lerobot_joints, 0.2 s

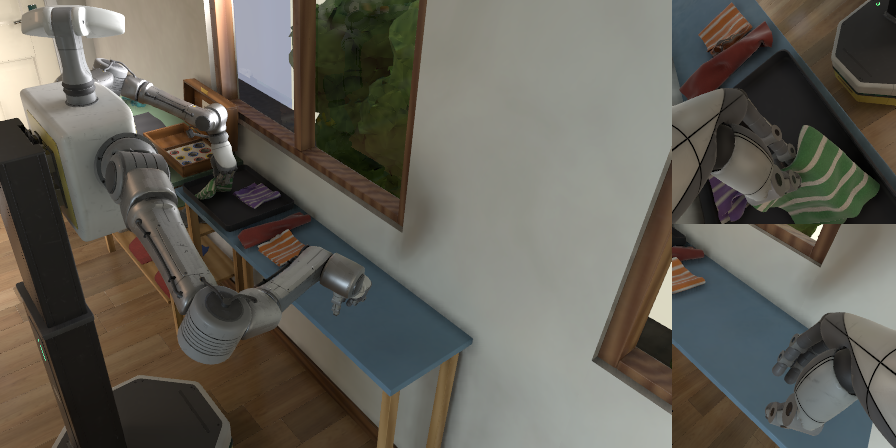R joints -20 75 -3 122 78 -40 7, 437 -454 142, -8 25 -97, 95 31 0, 30, tips 15 27 134, 26 74 136, 7 74 135, -11 43 71. L joints 46 68 -69 108 83 -59 -44, 536 349 81, 0 36 -93, 0 93 36, 1, tips 16 -34 134, 25 -51 135, 8 -52 136, -12 -47 60. Torso joints 812. Base. Camera -286 -1313 1137, 52 64 -56, 79 -62 3
{"right_j1.pos": -19.5, "right_j2.pos": 75.4, "right_j3.pos": -2.8, "right_j4.pos": 121.6, "right_j5.pos": 78.2, "right_j6.pos": -40.2, "right_j7.pos": 6.9, "right_grip.pos": 29, "right_thumb_x.pos": 14.7, "right_thumb_y.pos": 27.4, "right_thumb_z.pos": 134.4, "right_index_x.pos": 26.0, "right_index_y.pos": 73.9, "right_index_z.pos": 135.8, "right_middle_x.pos": 7.1, "right_middle_y.pos": 73.8, "right_middle_z.pos": 135.2, "right_ring_x.pos": -10.6, "right_ring_y.pos": 43.1, "right_ring_z.pos": 71.1, "left_j1.pos": 46.2, "left_j2.pos": 68.1, "left_j3.pos": -69.0, "left_j4.pos": 108.0, "left_j5.pos": 82.5, "left_j6.pos": -58.7, "left_j7.pos": -43.7, "left_grip.pos": 1, "left_thumb_x.pos": 15.8, "left_thumb_y.pos": -34.3, "left_thumb_z.pos": 134.5, "left_index_x.pos": 25.2, "left_index_y.pos": -50.7, "left_index_z.pos": 134.6, "left_middle_x.pos": 7.8, "left_middle_y.pos": -51.9, "left_middle_z.pos": 135.6, "left_ring_x.pos": -11.5, "left_ring_y.pos": -46.9, "left_ring_z.pos": 60.1, "t1.pos": 812.2, "forward.pos": 0.0, "left.pos": 0.0, "turn_left.pos": 0.0}

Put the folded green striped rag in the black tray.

{"right_j1.pos": -19.6, "right_j2.pos": 75.5, "right_j3.pos": -2.7, "right_j4.pos": 121.6, "right_j5.pos": 78.3, "right_j6.pos": -40.2, "right_j7.pos": 6.9, "right_grip.pos": 29, "right_thumb_x.pos": 15.2, "right_thumb_y.pos": 27.5, "right_thumb_z.pos": 134.4, "right_index_x.pos": 26.0, "right_index_y.pos": 73.9, "right_index_z.pos": 135.8, "right_middle_x.pos": 6.4, "right_middle_y.pos": 74.4, "right_middle_z.pos": 135.9, "right_ring_x.pos": -10.6, "right_ring_y.pos": 43.1, "right_ring_z.pos": 71.2, "left_j1.pos": 47.1, "left_j2.pos": 65.6, "left_j3.pos": -71.0, "left_j4.pos": 108.1, "left_j5.pos": 79.1, "left_j6.pos": -59.2, "left_j7.pos": -39.9, "left_grip.pos": 0, "left_thumb_x.pos": 16.8, "left_thumb_y.pos": -46.9, "left_thumb_z.pos": 131.3, "left_index_x.pos": 23.5, "left_index_y.pos": -45.7, "left_index_z.pos": 132.6, "left_middle_x.pos": 6.1, "left_middle_y.pos": -45.8, "left_middle_z.pos": 132.0, "left_ring_x.pos": -11.6, "left_ring_y.pos": -47.0, "left_ring_z.pos": 60.2, "t1.pos": 811.2, "forward.pos": 0.0, "left.pos": 0.0, "turn_left.pos": 0.0}
